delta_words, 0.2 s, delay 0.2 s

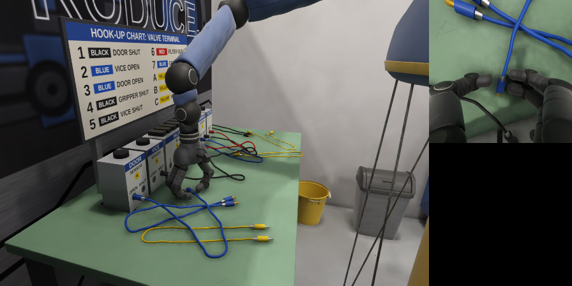R -70 433 737, 3 100 -3, -75 0 -66, 28, tips 0 -26 159, 15 25 160, -15 25 160. Base. Camera 1287, 0 33 94, 100 0 0

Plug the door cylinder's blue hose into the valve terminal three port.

R away 1 tipaway 0 close 9t500505500i500495500m500496501 B500500500
